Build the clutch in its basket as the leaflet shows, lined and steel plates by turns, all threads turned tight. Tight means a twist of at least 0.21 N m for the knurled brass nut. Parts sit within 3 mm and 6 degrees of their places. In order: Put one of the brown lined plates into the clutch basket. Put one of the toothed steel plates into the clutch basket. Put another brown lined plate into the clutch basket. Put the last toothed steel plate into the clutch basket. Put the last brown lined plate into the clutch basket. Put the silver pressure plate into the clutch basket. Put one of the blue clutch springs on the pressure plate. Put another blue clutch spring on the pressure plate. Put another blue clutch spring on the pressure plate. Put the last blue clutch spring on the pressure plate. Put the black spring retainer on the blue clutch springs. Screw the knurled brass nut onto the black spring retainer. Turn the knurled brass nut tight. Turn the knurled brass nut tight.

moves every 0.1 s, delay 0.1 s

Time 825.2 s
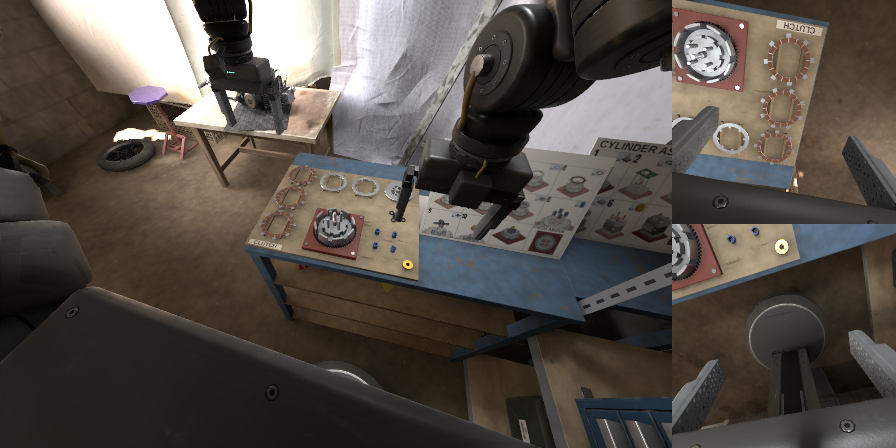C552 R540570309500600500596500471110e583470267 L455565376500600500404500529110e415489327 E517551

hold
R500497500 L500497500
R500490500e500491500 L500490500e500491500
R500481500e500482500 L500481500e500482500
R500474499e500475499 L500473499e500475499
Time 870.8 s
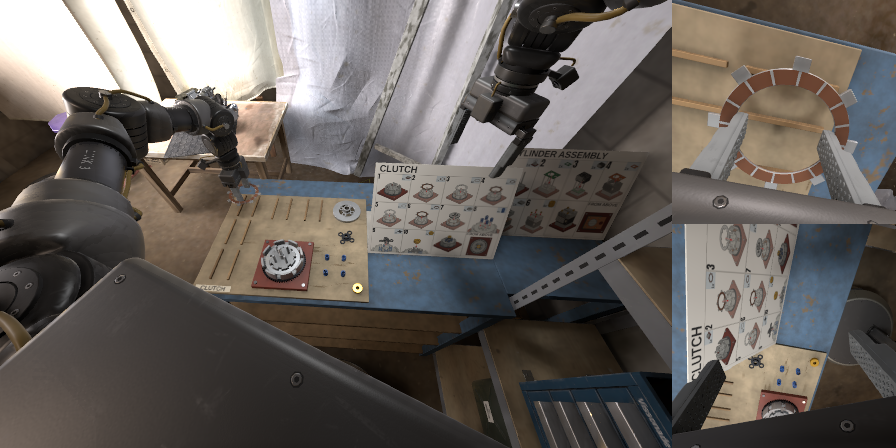C552 R571569351500600500535500406110e578489283 L416644403500600500507500600063e400551350 E524552

L528473458
L533488452
L534495451
L535500449
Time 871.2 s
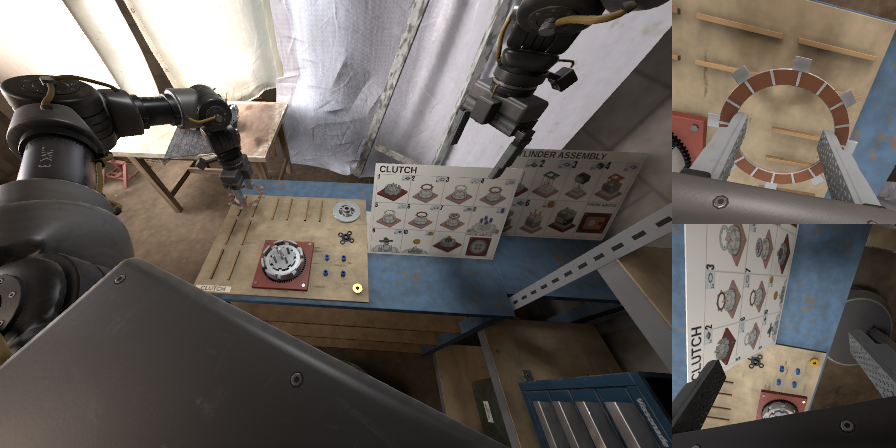C552 R571570351500600500535500406110e578489284 L426635388500600501507499600063e390544345 E524552

L536501448
L536501449e504500502
L536501448e510497506
L536500449
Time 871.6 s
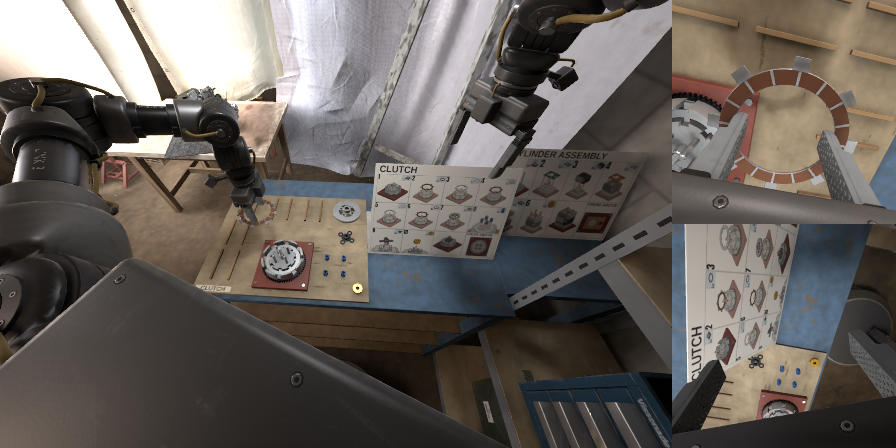C552 R570569351500600500535500406110e578489284 L440634369500600501507499600062e389544344 E524552

L536500449e522494513
L534502450499500500500e528492516
L532503453e534493518
L526509462
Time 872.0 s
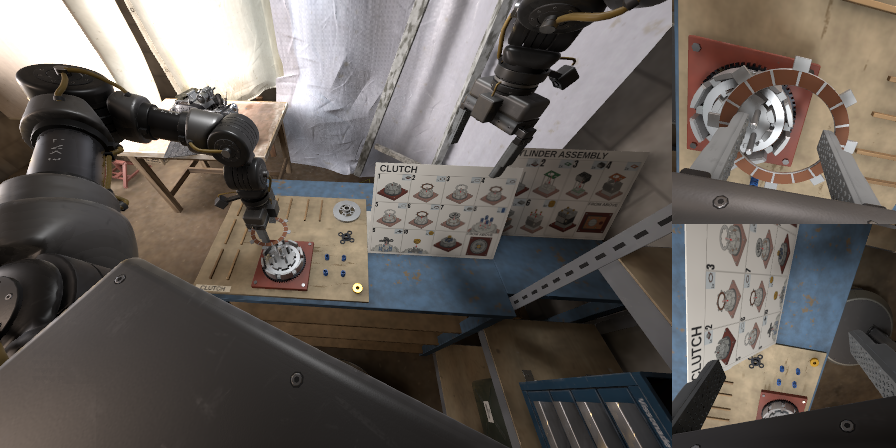C552 R570569351500600500535500406110e578489284 L453634350500600501507499600062e396542348 E524552

L519516473
L510519485
L504515494
L500509499
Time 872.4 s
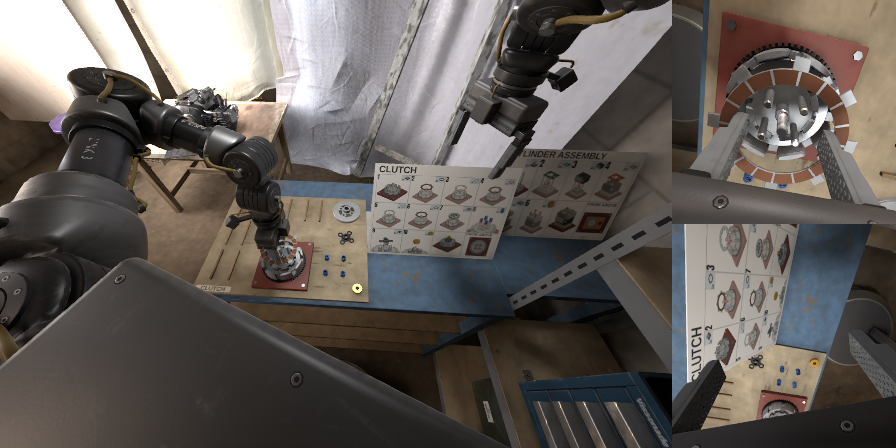C552 R570570351500600500535500406110e578489284 L459641340500600500507500600062e406545353 E524552

hold
hold
hold
hold
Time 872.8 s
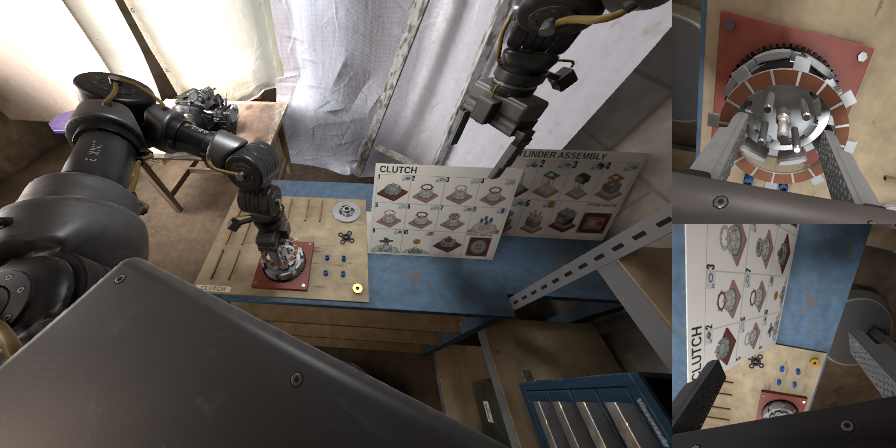C552 R570570351500600500535500406110e578489284 L459642340500600500507500600062e406547354 E524552

hold
L500505500
L500511499
L500514499
L500513500
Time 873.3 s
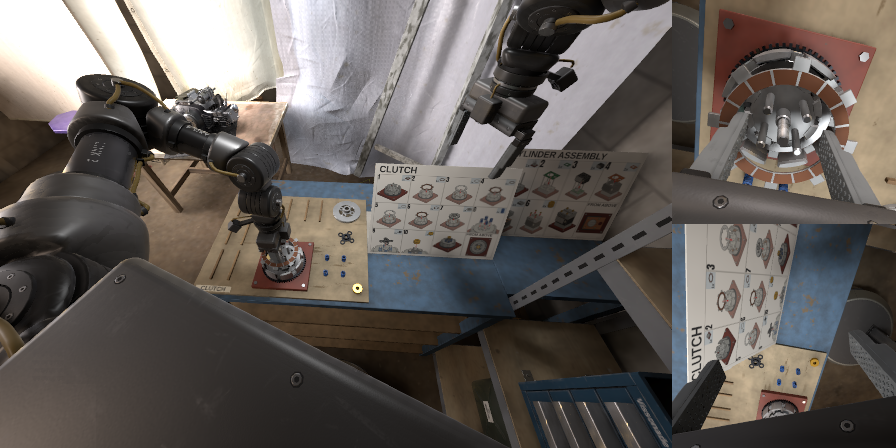C552 R571570351500600500535500406110e578489284 L459644340500600500507500600062e406548354 E524552

L500513500
L500513500
L500512499
L500509499
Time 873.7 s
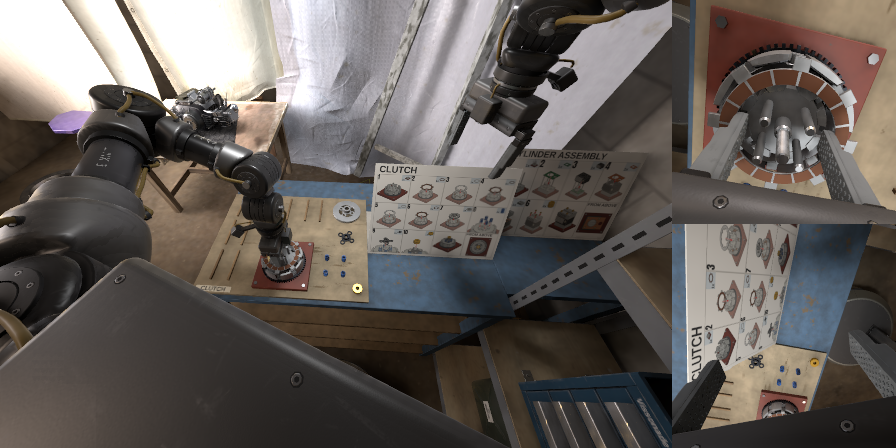C552 R570570351500600500535500406110e578489284 L459649340500600500507500600062e407552354 E524552

L500505500
hold
hold
L500500500500500500494
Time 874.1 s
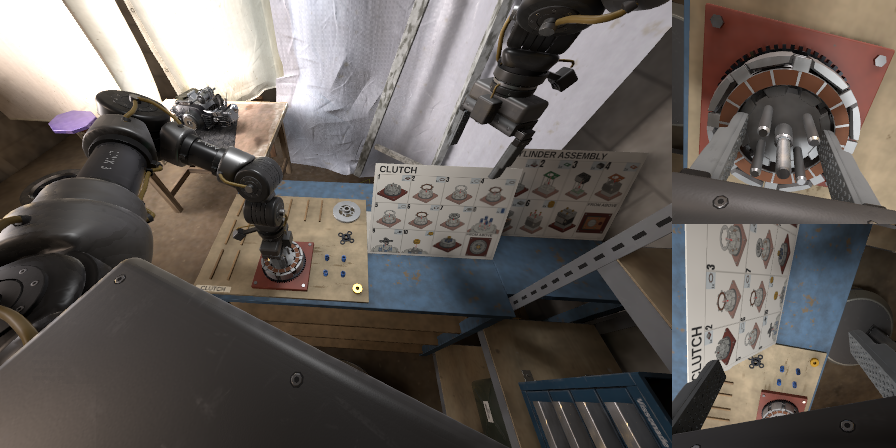C552 R570570351500600500535500406110e578489284 L459652340500600500507500600062e407554354 E524552

hold
hold
hold
hold
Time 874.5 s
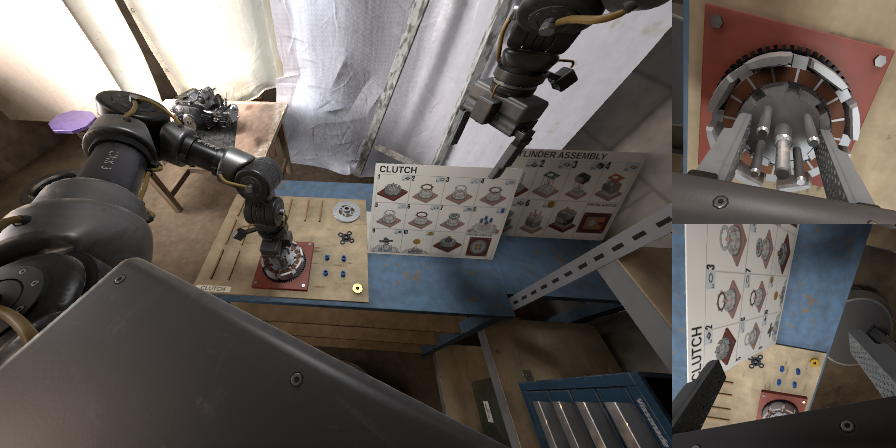C552 R570570351500600500535500406110e578489284 L459652340500600500507500600056e407554354 E524552

hold
L500487499
L501474500
L502459502e499468499
L506454505500502500485e500465498
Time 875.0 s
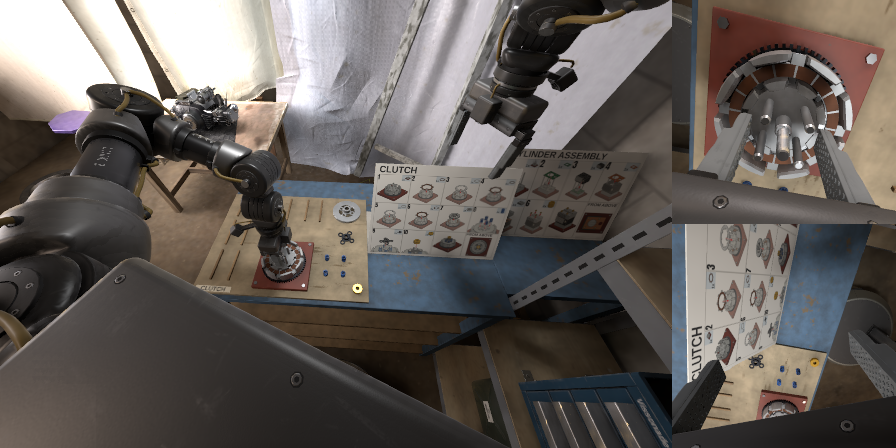C552 R571570351500600500535500406110e578489284 L459646340500600500507500600056e407551354 E524552

L518466518500510500500e512472503
L531484532500518500500
L540497544500525501500
L542506546500528501500
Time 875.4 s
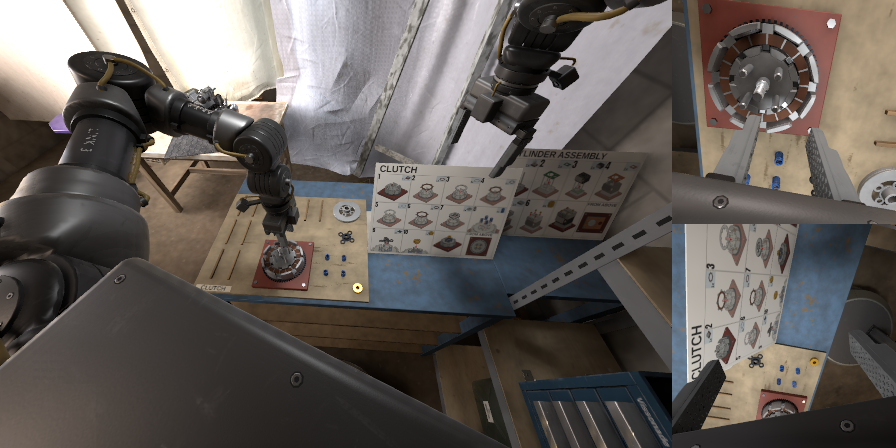C552 R571569351500600500535500406110e578489284 L467634349500600500523500597041e411540355 E524552

L544507547500530500500
L543507546501531499500
L542507545501531499500e547500507
L542507545501530500500
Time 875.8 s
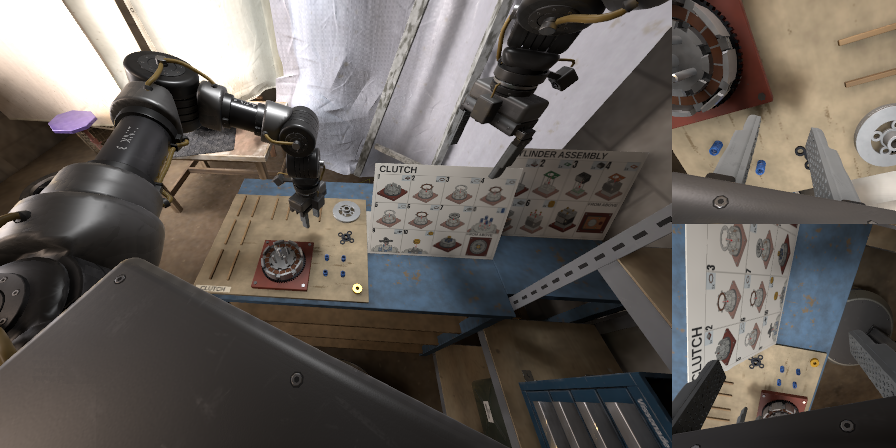C552 R570570351500600500535500406110e578489284 L483637366500600500559501581041e427541359 E524552

L543507546501530500500
L543507546501530500500
L541508545501530499500
L538510542501528500500
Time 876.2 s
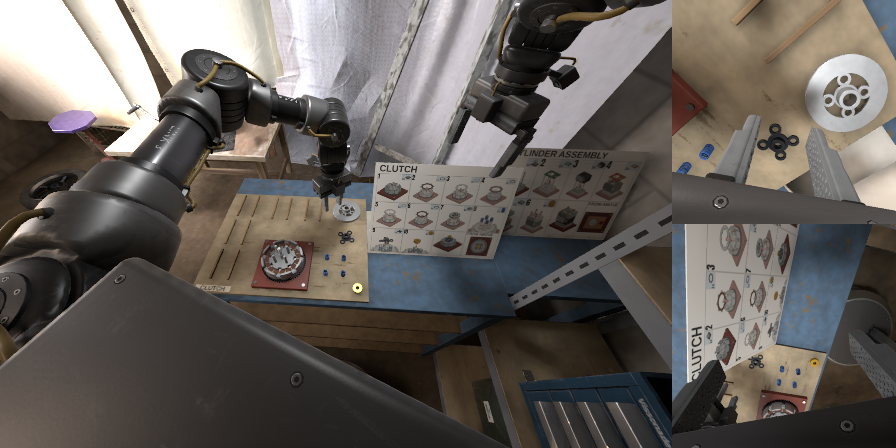C552 R570569351500600500535500406110e578489283 L499639383499600500586501552041e447542360 E524552

L531516534501521500500
L523520525501513500500
L512521514
L504517506
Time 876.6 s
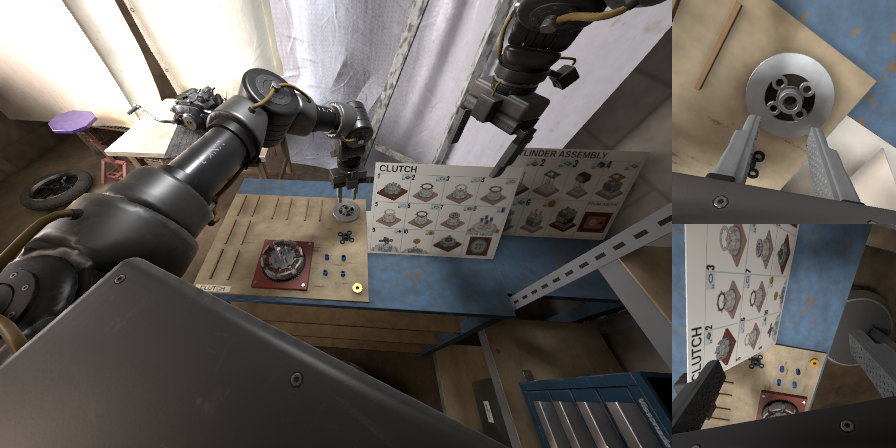C552 R570569351500600500535500406110e577489284 L511645396500600500596500528041e468548357 E524552

L500510502
hold
hold
hold
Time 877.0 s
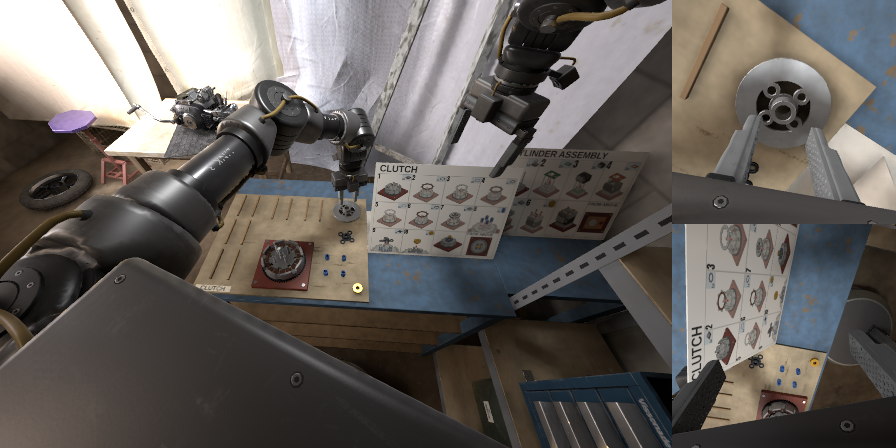C552 R571569351500600500535500406110e578489283 L511649396500600500596500528041e472552356 E524552

L499508500
L498516501500501500500
L498523501
L499525501
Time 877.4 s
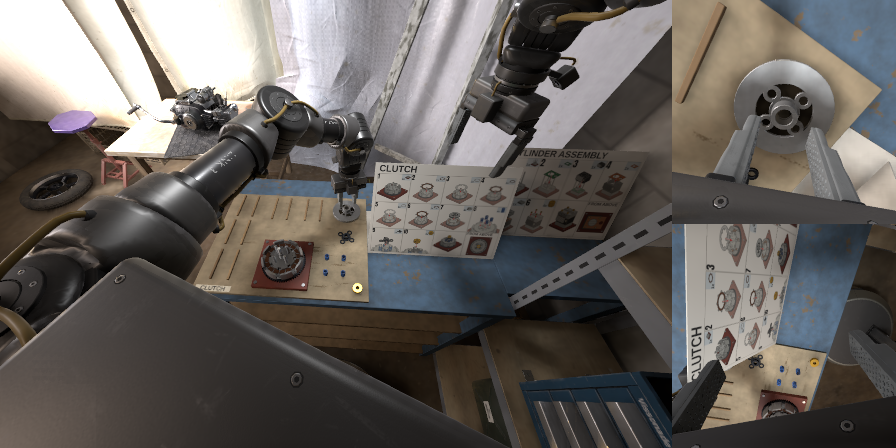C552 R570569351500600500535500406110e578489284 L511652397500600500596500527041e472554356 E524552

L500522500
L500517499
L500509500
hold
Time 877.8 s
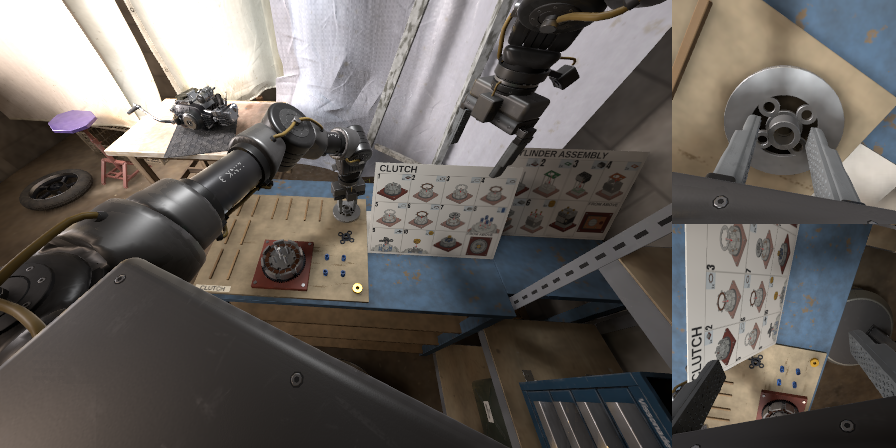C552 R570569351500600500535500406110e578489283 L511660397500600500596500527041e474561355 E524552

hold
hold
L500499500500500500460
L500499500500500500460
L500499500500500500460
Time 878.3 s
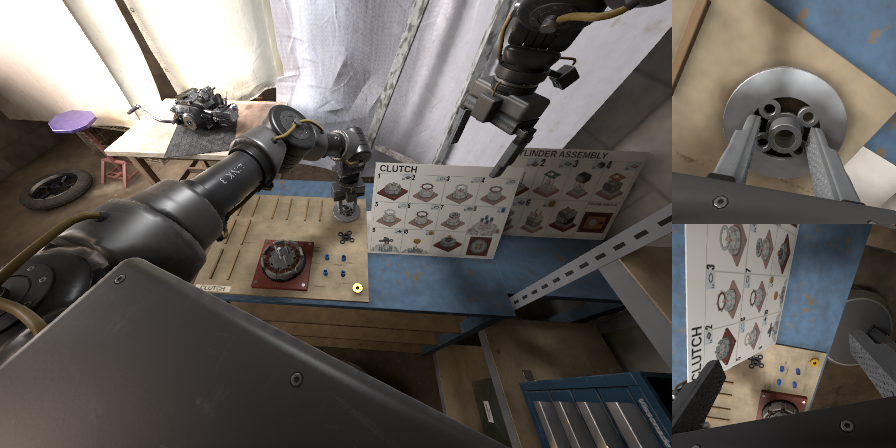C552 R570569351500600500535500406110e578489284 L511661397500600500596500527041e474561355 E524552

L500500500500500500472
hold
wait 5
L500490500
L500479500
